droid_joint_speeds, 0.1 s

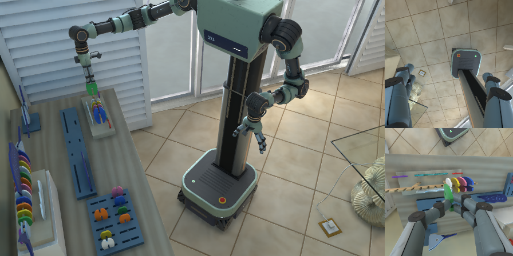R joints 15 56 76 65 -93 -72, 473 -551 291, 10 18 -98, 47 86 20, 0, tips 0 -4 143, 12 13 147, -12 13 148. L joints -27 12 138 11 -110 99, 260 259 219, 0 0 -100, 0 -100 0, 126, tips 0 75 145, 12 -74 147, -12 -74 147. Torso joints 918. Base. Camera 1260 676 1375, -56 -41 -72, -62 79 3

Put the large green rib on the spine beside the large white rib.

[-0.01, -0.19, -0.22, -0.19, 0.16, -0.17, 1.00, 0.000, 0.000, 0.000, 0.000, 0.000, 0.000, 0.000, 0.000, 0.000, 0.01, 0.01, -0.01, 0.02, 0.00, 0.01, 0.00, 0.000, 0.000, 0.000, 0.000, 0.000, 0.000, 0.000, 0.000, 0.000, 0.000, 0.000, 0.000, 0.00]
